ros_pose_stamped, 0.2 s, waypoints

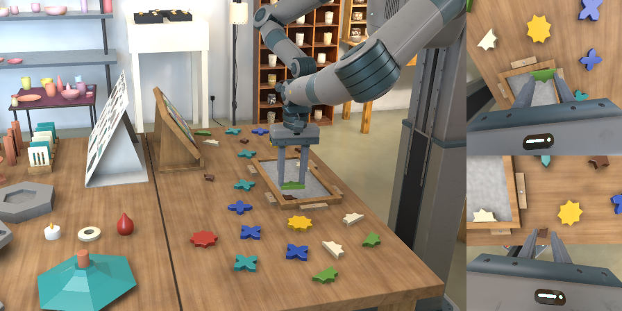R 277 -223 49, 0 0 -100, -17 -99 0, 35. L 435 134 71, 0 0 -100, 99 -11 0, 48. Base. Camera 893 1299 683, -22 -89 -40, -97 24 1
right_pose: {position: {x: 0.2766, y: -0.2229, z: 0.0488}, orientation: {x: 0.996, y: -0.084, z: 0.001, w: 0.000}}
right_gripper: {position: 0.0354}
left_pose: {position: {x: 0.4354, y: 0.1336, z: 0.0710}, orientation: {x: 0.744, y: 0.668, z: 0.003, w: 0.000}}
left_gripper: {position: 0.0484}
base: {forward: 0.0000, left: 0.0000, turn_left: 0.000}

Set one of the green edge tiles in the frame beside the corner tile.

right_pose: {position: {x: 0.2766, y: -0.2230, z: 0.0453}, orientation: {x: 0.996, y: -0.084, z: 0.001, w: 0.001}}
left_pose: {position: {x: 0.3844, y: 0.1275, z: 0.0643}, orientation: {x: 0.711, y: 0.703, z: -0.001, w: -0.003}}
left_gripper: {position: 0.0385}
base: {forward: 0.0001, left: 0.0001, turn_left: 0.000}
